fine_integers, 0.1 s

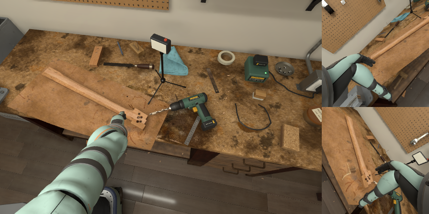R 360 -452 194, 0 0 -100, 100 0 0, 81, tips 13 -10 103, 18 89 104, 3 90 105. L 513 153 230, -8 -16 -98, -89 46 0, 81, tips 13 10 103, 18 -89 104, 3 -90 105. Base. Camera 155 -593 750, 45 -1 -89, -10 -99 -4
35971,-45172,19370,-22206,-22198,30,8060,1260,-1032,10331,1784,8897,10429,338,8962,10529,51258,15301,22996,15493,-25517,1371,8060,1275,1035,10331,1783,-8904,10426,339,-8955,10524,0,0,0

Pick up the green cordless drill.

35910,-45253,19363,-22208,-22213,35,8060,1258,-1031,10331,1785,8896,10429,337,8961,10529,51198,15223,23048,15504,-25529,1355,8060,1268,1030,10332,1784,-8902,10427,339,-8951,10525,354,-4312,-85
